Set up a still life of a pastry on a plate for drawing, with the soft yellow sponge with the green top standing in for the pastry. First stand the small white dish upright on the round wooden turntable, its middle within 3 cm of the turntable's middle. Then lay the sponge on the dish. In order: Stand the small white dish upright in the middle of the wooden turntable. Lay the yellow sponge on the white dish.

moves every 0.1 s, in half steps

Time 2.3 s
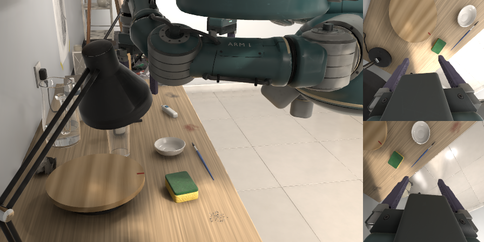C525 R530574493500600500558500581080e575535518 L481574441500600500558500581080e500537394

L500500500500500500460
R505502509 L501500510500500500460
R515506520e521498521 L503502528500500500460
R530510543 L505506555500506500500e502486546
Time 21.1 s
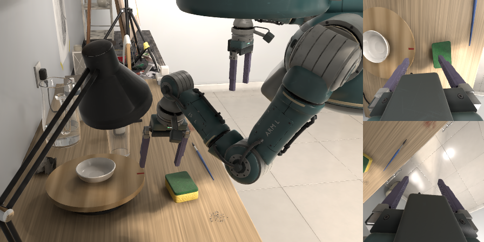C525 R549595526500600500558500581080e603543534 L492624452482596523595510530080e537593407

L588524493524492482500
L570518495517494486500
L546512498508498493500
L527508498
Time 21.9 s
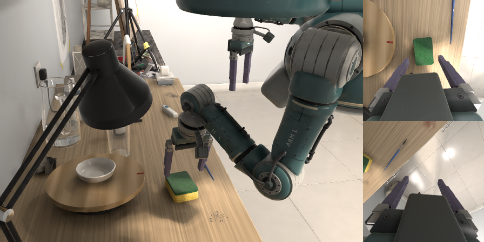C525 R549595526500600500558500581080e603543534 L505627451488594532594500533080e551598402

L501532504516500505500
L499552511523500507500
L493558519526500509500e549506476
L491554524519500507500
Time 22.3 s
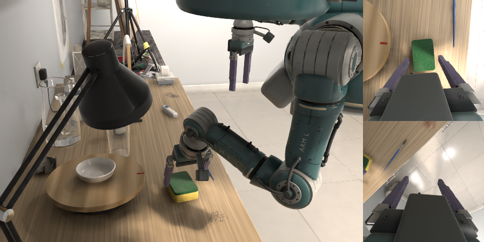C525 R549595526500600500558500581080e603543534 L504637453484588546594500533080e558599397

L493544523
L493532519
L494524514
hold
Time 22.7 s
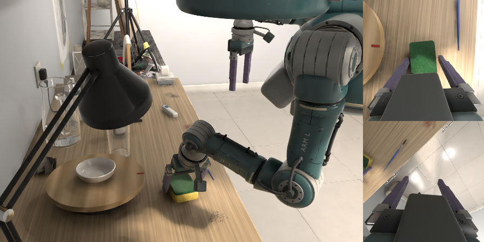C525 R549595526500600500558500581080e603543534 L503643457484587547594500533080e559599398

hold
hold
L502502499500500500478
hold
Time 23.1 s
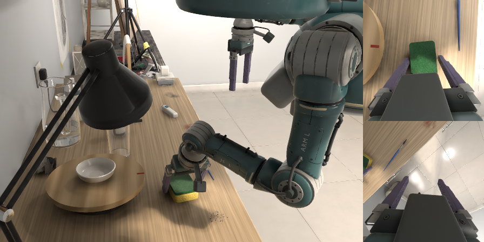C525 R549595526500600500558500581080e603543534 L503643457483587547594500533079e559599398

hold
hold
hold
hold
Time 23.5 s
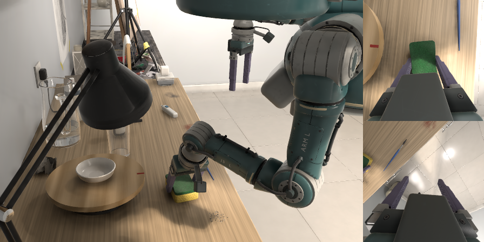C525 R549595526500600500558500581080e603543534 L503643457484587547594500533059e559599398

L500496500
L500482500
L498464501
L498444501
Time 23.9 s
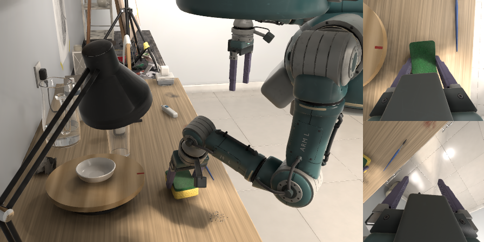C525 R549595526500600500558500581080e603543534 L503640457484587547594500533059e559599398

L498436501
L500446500
L500466500
L500484500
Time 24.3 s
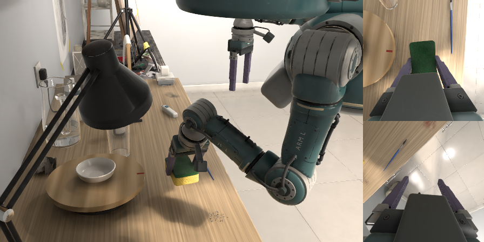C525 R549595526500600500558500581080e603543534 L503630457483587547594500533059e556599400

hold
hold
hold
L492484501500494500500
